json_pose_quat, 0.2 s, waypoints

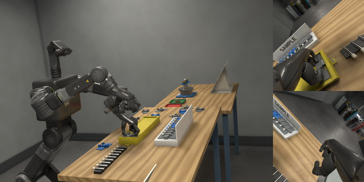R 601 -401 231, 0 0 -100, 99 17 0, 21, tips 17 22 106, 17 73 107, 6 44 74, -10 40 66, -22 39 60. L 506 -139 30, -1 -1 -100, -100 9 1, 13, tips 18 -27 107, 18 -65 108, 6 -45 63, -10 -43 56, -22 -42 51. Base. Camera 1077 -1671 580, -31 93 -18, 95 30 -11
{"right": {"position": [0.601, -0.401, 0.231], "rotation": [0.000, 0.644, 0.765, 0.000], "gripper": 0.021, "thumb": [0.017, 0.022, 0.106], "index": [0.017, 0.073, 0.107], "middle": [0.006, 0.044, 0.074], "ring": [-0.010, 0.040, 0.066], "little": [-0.022, 0.039, 0.060]}, "left": {"position": [0.506, -0.139, 0.030], "rotation": [0.008, 0.675, -0.738, 0.000], "gripper": 0.013, "thumb": [0.018, -0.027, 0.107], "index": [0.018, -0.065, 0.108], "middle": [0.006, -0.045, 0.063], "ring": [-0.010, -0.043, 0.056], "little": [-0.022, -0.042, 0.051]}, "base": [0.000, 0.000, 0.000]}

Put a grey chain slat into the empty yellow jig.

{"right": {"gripper": 0.022, "thumb": [0.017, 0.021, 0.106], "ring": [-0.010, 0.040, 0.067], "little": [-0.021, 0.040, 0.059]}, "left": {"rotation": [0.008, 0.676, -0.737, -0.001], "gripper": 0.019, "thumb": [0.017, -0.022, 0.107], "index": [0.017, -0.070, 0.108], "middle": [0.006, -0.044, 0.069], "ring": [-0.010, -0.042, 0.060], "little": [-0.022, -0.040, 0.055]}}
